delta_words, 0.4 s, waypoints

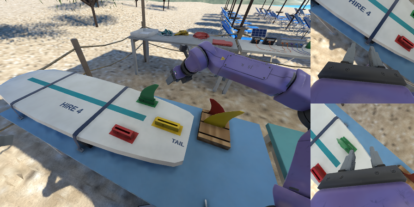R 89 297 500, -32 76 56, 87 1 49, 45. L -445 290 163, -3 77 64, 100 0 5, 40. Base. Head -7 42. Camera 578, 0 67 74, 100 0 0

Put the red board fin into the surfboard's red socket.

R right 56 down 10 away 6 cw 29 L right 0 B500500500
